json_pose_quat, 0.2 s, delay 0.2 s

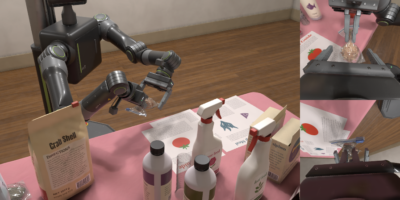R 569 -332 868, 17 62 -76, -96 26 1, 11. L 579 -290 859, -21 -79 -58, -97 26 0, 110. Camera 995 -1343 1562, -31 79 -52, 94 35 -1
{"right": {"position": [0.569, -0.332, 0.868], "rotation": [0.271, -0.569, 0.747, 0.210], "gripper": 0.011}, "left": {"position": [0.579, -0.290, 0.859], "rotation": [0.366, 0.539, -0.705, 0.280], "gripper": 0.110}}

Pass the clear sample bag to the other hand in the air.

{"right": {"rotation": [0.272, -0.569, 0.747, 0.210], "gripper": 0.010}, "left": {"gripper": 0.102}}
